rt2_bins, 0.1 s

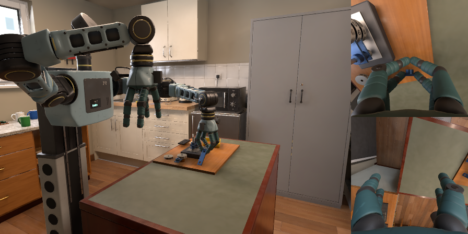R 481 -339 1144, 0 0 -100, 0 100 0, 112, tips 19 -66 131, 19 66 131, -19 66 131, -19 -66 131. L 597 79 935, 0 0 -100, 88 -48 0, 0, tips 19 8 128, 19 -6 127, -19 -16 131, -19 17 131. Base. Camera 730 -905 1253, -27 95 -18, 96 27 -1

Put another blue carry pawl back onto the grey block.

0 128 128 128 128 128 128 0 128 128 128 128 128 128 128 128 128 128 128 128 128 127 133 128 128 128 255 128 128 128 128 128 128 128 128 128 128 128 128 128 128 128
